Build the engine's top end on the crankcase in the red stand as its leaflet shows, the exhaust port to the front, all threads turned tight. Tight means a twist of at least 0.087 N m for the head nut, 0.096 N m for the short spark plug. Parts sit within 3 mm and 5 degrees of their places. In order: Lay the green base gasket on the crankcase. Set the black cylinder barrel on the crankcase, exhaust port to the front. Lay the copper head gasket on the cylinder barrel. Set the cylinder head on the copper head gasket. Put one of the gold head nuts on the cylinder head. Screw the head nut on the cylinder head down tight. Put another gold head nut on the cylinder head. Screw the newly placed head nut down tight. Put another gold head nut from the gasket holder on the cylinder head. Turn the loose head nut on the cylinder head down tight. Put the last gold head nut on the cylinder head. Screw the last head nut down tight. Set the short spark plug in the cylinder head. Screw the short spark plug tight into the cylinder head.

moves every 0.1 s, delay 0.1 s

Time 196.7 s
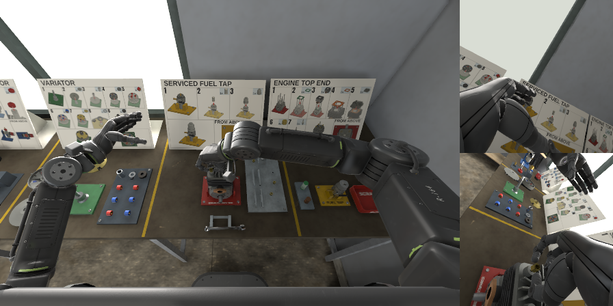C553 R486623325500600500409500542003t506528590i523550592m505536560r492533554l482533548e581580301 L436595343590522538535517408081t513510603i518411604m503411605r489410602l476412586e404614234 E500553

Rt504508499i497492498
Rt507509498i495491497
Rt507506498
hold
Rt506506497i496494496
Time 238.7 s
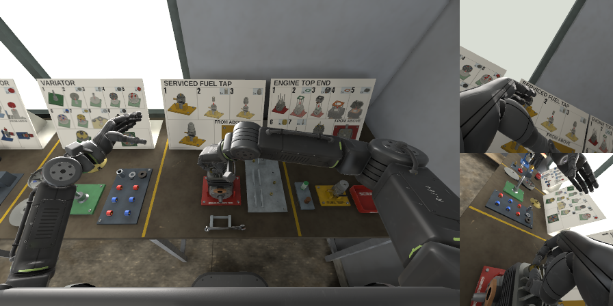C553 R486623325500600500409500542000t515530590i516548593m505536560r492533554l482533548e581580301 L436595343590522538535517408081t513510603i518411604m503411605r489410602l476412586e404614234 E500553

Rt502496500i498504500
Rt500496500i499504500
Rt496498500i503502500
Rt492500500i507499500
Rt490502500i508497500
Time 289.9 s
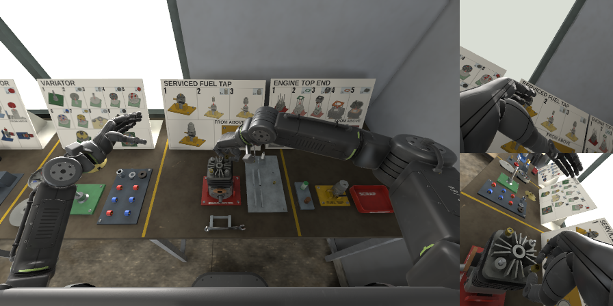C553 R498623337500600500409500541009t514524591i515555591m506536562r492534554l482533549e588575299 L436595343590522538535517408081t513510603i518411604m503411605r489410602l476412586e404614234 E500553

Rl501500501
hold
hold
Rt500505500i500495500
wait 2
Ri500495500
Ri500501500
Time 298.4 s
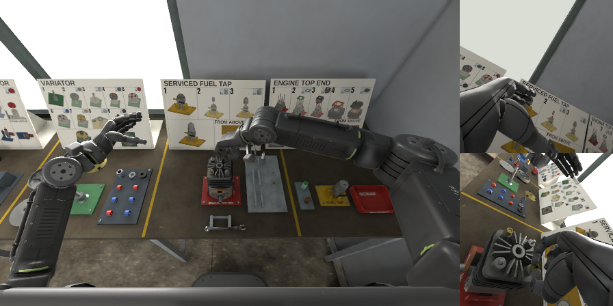C553 R498623337500600500409500541000t511532591i520549592m506537559r492534553l483534548e588575299 L436595343590522538535517408081t513510603i518411604m503411605r489410602l476412586e404614234 E500553

hold
Rt505508495i501492496
Rt502498499i500502499
Rt501495499i499505499
hold
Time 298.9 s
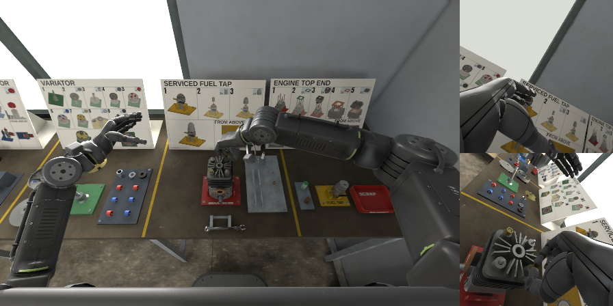C553 R498623337500600500409500541003t516529590i515552591m506537559r492534553l483534548e588575299 L436595343590522538535517408081t513510603i518411604m503411605r489410602l476412586e404614233 E500553

Rt496497500i503503500
Rt492501500i507499500
Rt490504500i510496500
Rt492505500i506495500
Rt498506500i502494500
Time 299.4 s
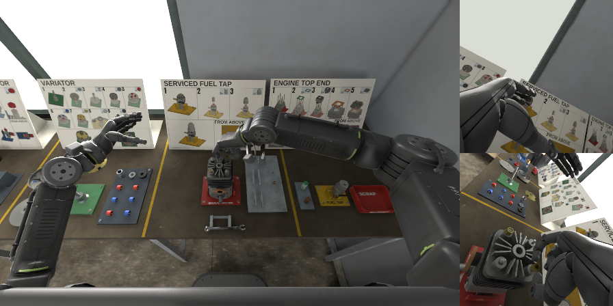C553 R498623337500600500409500541003t507529590i523552591m506537559r492534553l483534548e588575299 L436595343590522538535517408081t513510603i518411604m503411605r489410602l476412586e404614234 E500553

Rt504508499i497493498
Rt507509497i494491496
Rt507505498
Ri497494497
Rt507505497i497494496
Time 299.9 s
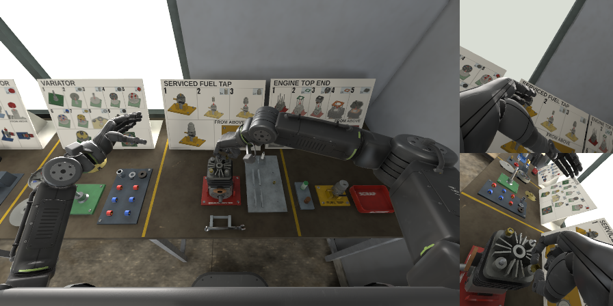C553 R498623337500600500409500541000t507534590i521547592m506537559r492534553l483534548e588575299 L436595343590522538535517408081t513510603i518411604m503411605r489410602l476412586e404614234 E500553

Rt507506496
Rt507506496i496494496
Rt507507496
Ri497493496
R501500499t505508496
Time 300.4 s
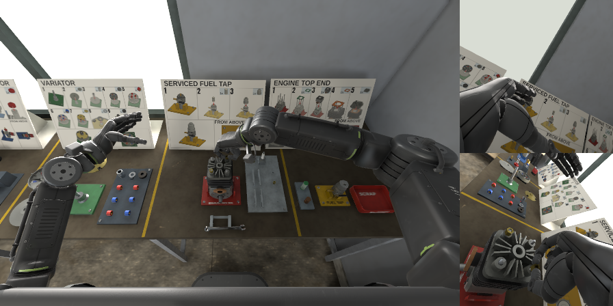C553 R498623337500600500409500541000t512532591i518549592m506537559r492534553l483534548e588575299 L436595343590522538535517408081t513510603i518411604m503411605r489410602l476412586e404614234 E500553

hold
Rt502499499i500500499
Rt502496499i500503499
Rt501495499i499505499
Rt498497500i501504500
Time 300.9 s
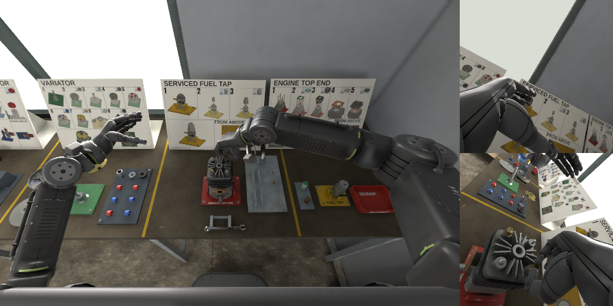C553 R498623337500600500409500541004t516528590i515552591m506537559r492534553l483534548e588575299 L436595343590522538535517408081t513510603i518411604m503411605r489410602l476412586e404614234 E500553

Rt493499500i505501500
Rt490502500i509497500
Rt491504500i508495500
Rt496506500i504495500
Rt502507499i499493499
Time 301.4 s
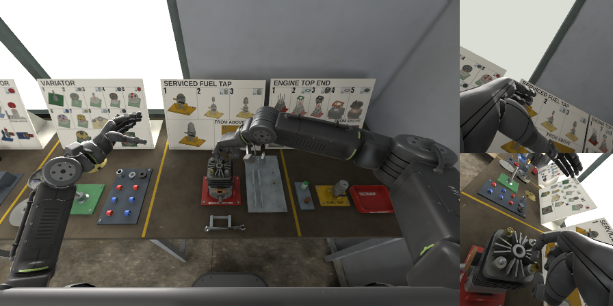C553 R498623337500600500409500541000t505531590i524550591m506537559r492534553l483534548e588575299 L436595343590522538535517408081t513510603i518411604m503411605r489410602l476412586e404614234 E500553

Rt506509498i495491497
Rt507508497i495492496
Rt507505498i496495497
hold
hold
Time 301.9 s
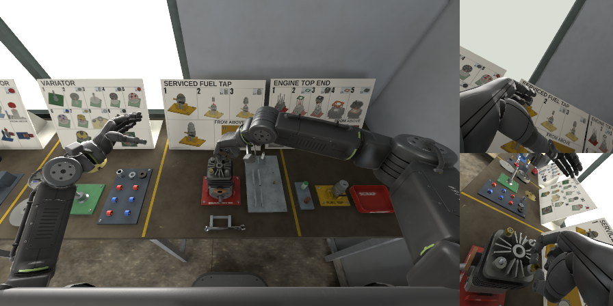C553 R498623337500600500409500541000t507534590i522547592m506537559r492534553l483534548e588575299 L436595343590522538535517408081t513510603i518411604m503411605r489410602l476412586e404614234 E500553

Rt507506496i496494496
Rt507506496
Rt507507496i496493496
Rt506508495
R501500499t505508495
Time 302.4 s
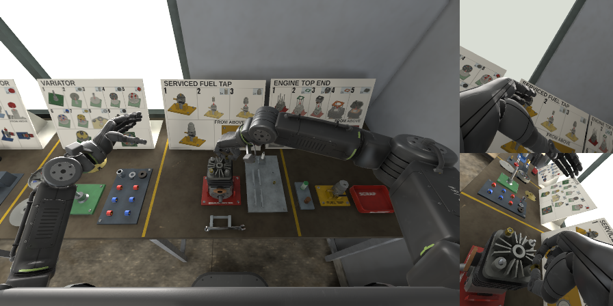C553 R498623337500600500409500541000t513531591i516549592m506537559r492534553l483534548e588575299 L436595343590522538535517408081t513510603i518411604m503411605r489410602l476412586e404614234 E500553

Ri501492496
Rt502498499i500502499
Rt501495499i499505499
Rt500496500i500505500
Rt495497500i503502500
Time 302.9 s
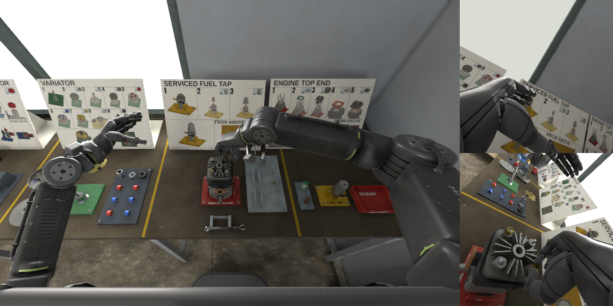C553 R498623337500600500409500541004t516528590i515553591m506537559r492534553l483534548e588575299 L436595343590522538535517408081t513510603i518411604m503411605r489410602l476412586e404614234 E500553

Rt492501500i508499500
Rt490504500i509496500
Rt493505500i505495500
Rt499506499i500494499
Rt505508498i496492497
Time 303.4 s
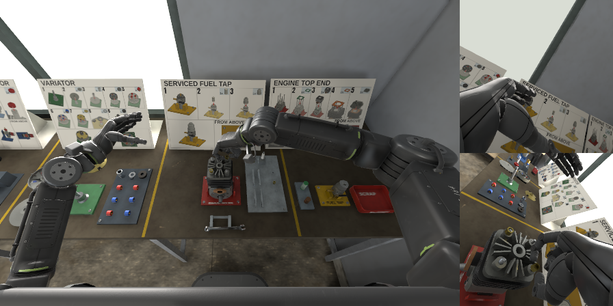C553 R498623337500600500409500541000t505532590i524549591m506537559r492534553l483534548e588575299 L436595343590522538535517408081t513510603i518411604m503411605r489410602l476412586e404614234 E500553

Rt507509497i495491496
Rt507505499i496494498
hold
Rt507505497i496494496
Rt507506496
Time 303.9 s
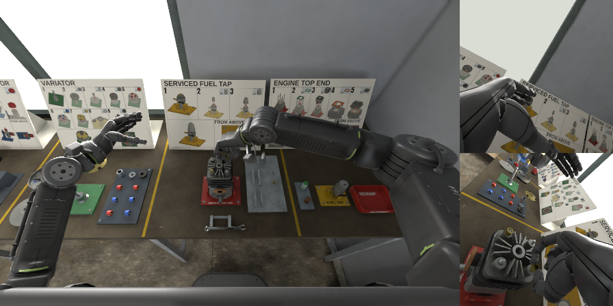C553 R498623337500600500409500541000t508533591i520548592m506537559r492534553l483534548e588575299 L436595343590522538535517408081t513510603i518411604m503411605r489410602l476412586e404614234 E500553

Rt507506496
Rt507507495i498493495
Ri497493495
Rt506508496i498493496
hold
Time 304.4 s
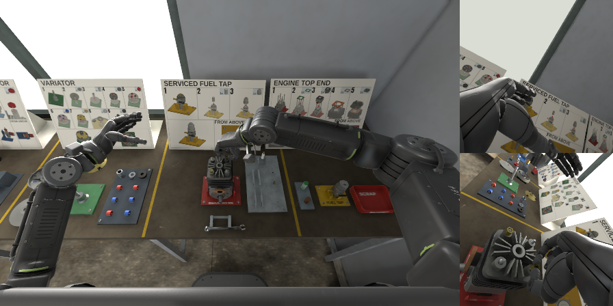C553 R498623337500600500409500541000t514531590i516549592m506537559r492534553l483534548e588575299 L436595343590522538535517408081t513510603i518411604m503411605r489410602l476412586e404614234 E500553

Rt501499500i500501500
Rt501496500i499504500
Rt500495500i499505500
Rt497497500i502503500
Rt493500500i507500500
Rt490503500i509497500
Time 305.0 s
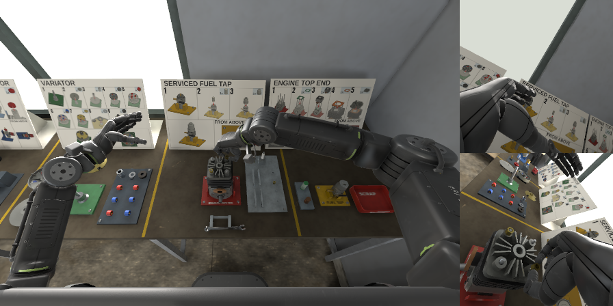C553 R498623337500600500409500541007t514527590i516554592m506537559r492534553l483534548e588575299 L436595343590522538535517408081t513510603i518411604m503411605r489410602l476412586e404614234 E500553

Rt491505500i507496500
Rt497506499i503495499
Rt503507498i497493497
Rt507509497i494491496
Rt507506498
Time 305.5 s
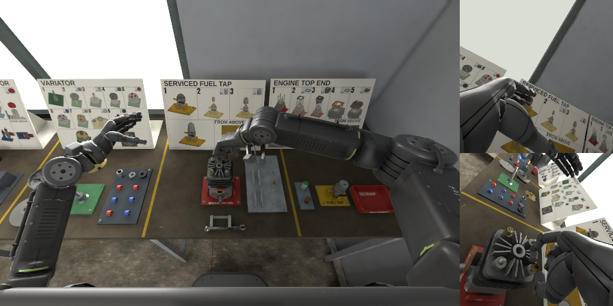C553 R498623337500600500409500541000t506533590i523548591m506537559r492534553l483534548e588575299 L436595343590522538535517408081t513510603i518411604m503411605r489410602l476412586e404614234 E500553

Ri497494498
Rt507505497
Rt507505497
Rt508506496i497494496
Ri496494496
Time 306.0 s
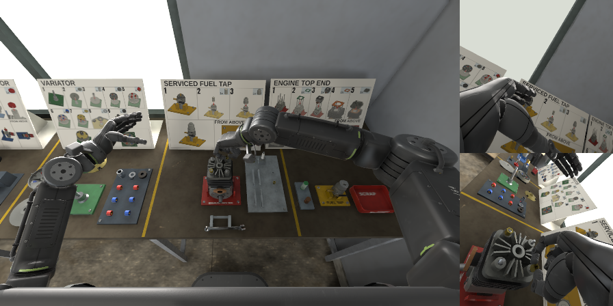C553 R498623337500600500409500541000t509533591i521548592m506537559r492534553l483534548e588575299 L436595343590522538535517408081t513510603i518411604m503411605r489410602l476412586e404614234 E500553

Rt507507496
hold
Rt505508495i499492496
Rt502499499i498500499
Rt501497499i498503499
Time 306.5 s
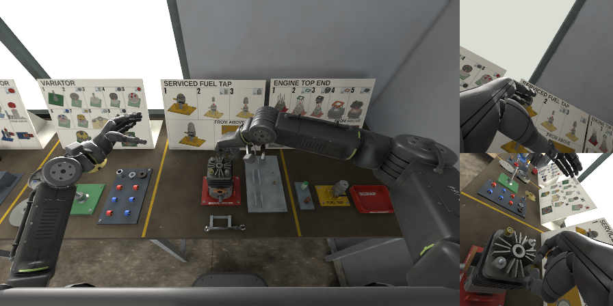C553 R498623337500600500409500541000t514531591i516549592m506537559r492534553l483534548e588575299 L436595343590522538535517408081t513510603i518411604m503411605r489410602l476412586e404614234 E500553

Rt501495500i499505500
Rt499497500i501504500
Rt495498500i505501500
Rt491502500i508498500
Rt490504500i508496500
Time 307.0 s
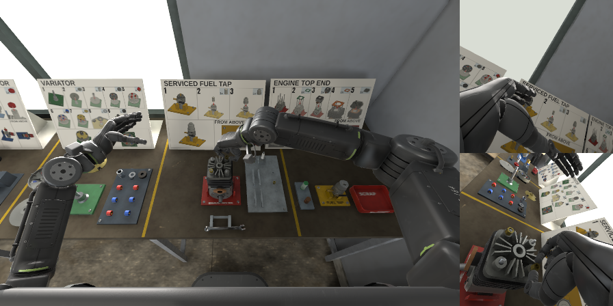C553 R498623337500600500409500541006t512527590i518554592m506537559r492534553l483534548e588575299 L436595343590522538535517408081t513510603i518411604m503411605r489410602l476412586e404614234 E500553

Rt494505500i504495500
Rt501507499i500494499
Rt506509498i496492497
Rt508509497i495491496
Rt506505498i496494497
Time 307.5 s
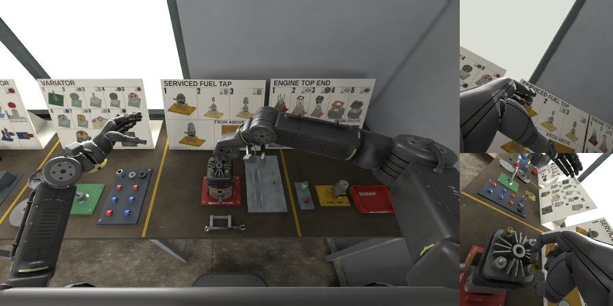C553 R498623337500600500409500541000t507535590i523547591m506537559r492534553l483534548e588575299 L436595343590522538535517408081t513510603i518411604m503411605r489410602l476412586e404614234 E500553

Rt507505498
Rt507505497
Rt507505496i496494496
Rt508506496
Rt508507495
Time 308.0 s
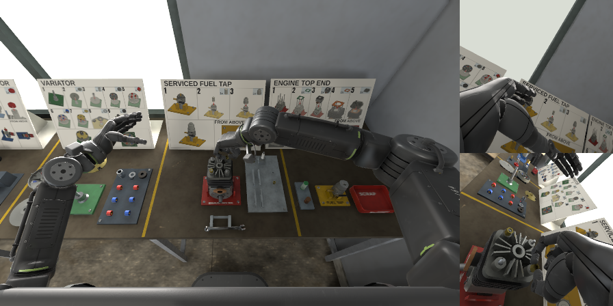C553 R498623337500600500409500541000t509533591i521548592m506537559r492534553l483534548e588575299 L436595343590522538535517408081t513510603i518411604m503411605r489410602l476412586e404614234 E500553

Ri498493495
Rt505508495
Ri499492496
Rt501498500i498502500
Rt501495500i498504500
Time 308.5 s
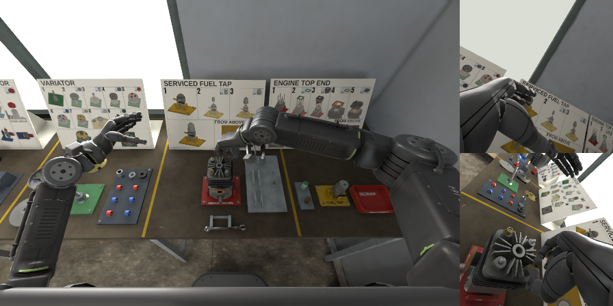C553 R498623337500600500409500541000t514531590i516550592m506537559r492534553l483534548e588575299 L436595343590522538535517408081t513510603i518411604m503411605r489410602l476412586e404614233 E500553

Ri499505500
Rt497497500i503503500
Rt492501500i507499500
Rt490504500i510496500
Rt492505499i506495499
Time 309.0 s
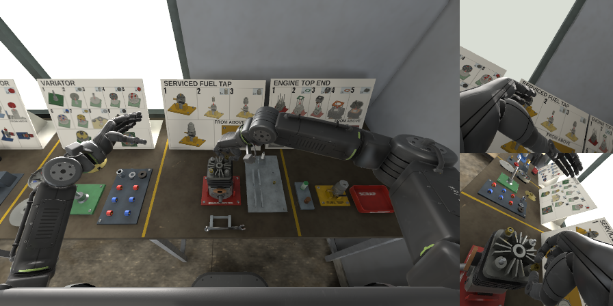C553 R498623337500600500409500541006t512527590i518554592m506537559r492534553l483534548e588575299 L436595343590522538535517408081t513510603i518411604m503411605r489410602l476412586e404614234 E500553

Rt498506499i501495499
Rt504508498i496493497
Rt508509498i495491497
Rt507505499i496494498
Rt507505498
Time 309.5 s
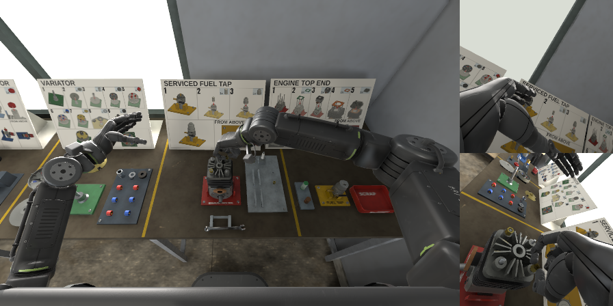C553 R498623337500600500409500541000t507535590i522547591m506537559r492534553l483534548e588575299 L436595343590522538535517408081t513510603i518411604m503411605r489410602l476412586e404614234 E500553

R501501499t507505497i496494496
Rt507506496i497494496
Rt507506496
Rt507507496i498493496
Rt507507495
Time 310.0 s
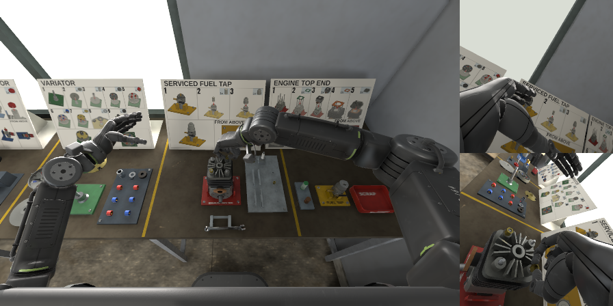C553 R498623337500600500409500541000t511532591i519549592m506537559r492534553l483534548e588575299 L436595343590522538535517408081t513510603i518411604m503411605r489410602l476412586e404614234 E500553

Rt506508495
Ri499493496
Rt501499500i497501500
Rt501496500i497504500
Rt501495500i498505500
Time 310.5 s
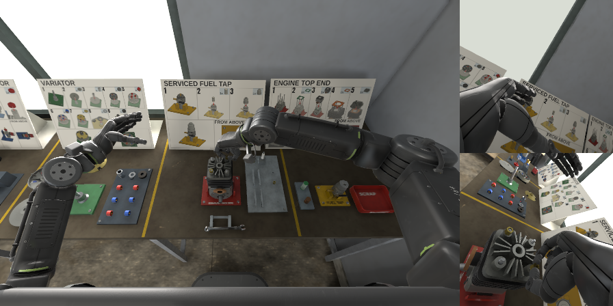C553 R498623337500600500409500541001t515531590i516550592m506537559r492534553l483534548e588576299 L436595343590522538535517408081t513510603i518411604m503411605r489410602l476412586e404614234 E500553

Rt498497499i501503499
Rt494499499i506501499
Rt491502500i509497500
Rt491504500i508496500
Rt495506500i503495500
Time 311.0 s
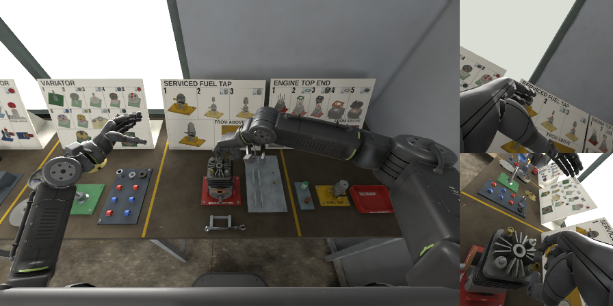C553 R498623337500600500409500541006t510527590i521553591m506537559r492534553l483534548e588576299 L436595343590522538535517408081t513510603i518411604m503411605r489410602l476412586e404614234 E500553

Rt501507499i498493498
Rt506509498i495491497
Rt507508497i495492496
Rt507505498i496494497
hold
